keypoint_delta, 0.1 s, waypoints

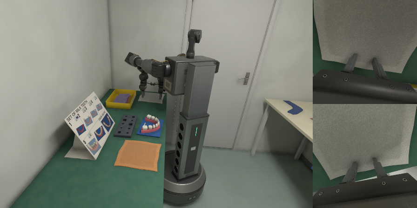R 89 772 1810, 0 100 1, 15 -1 99, 45. L -98 772 1839, 0 100 0, -15 0 -99, 45. Base. Camera 1588, 2 43 90, 100 -6 0

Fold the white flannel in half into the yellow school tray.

R499503501504499507500499489 L501502500500501510496501490 B500500500
